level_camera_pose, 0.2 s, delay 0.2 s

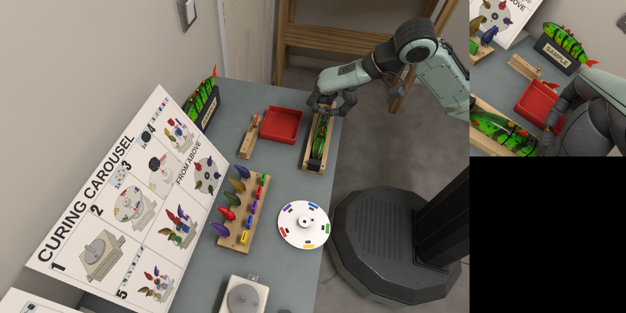R 219 565 552, -3 100 2, -95 -3 32, 0, tips 22 42 129, 24 67 131, 8 53 83, -13 49 74. Base. Camera 669, -5 80 59, 100 6 0
R555641388497600502405497532000t500500500i500500500m500500500r500500500 B500500500

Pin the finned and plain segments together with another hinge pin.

R555644388498600503405497532000t500503499i500497499
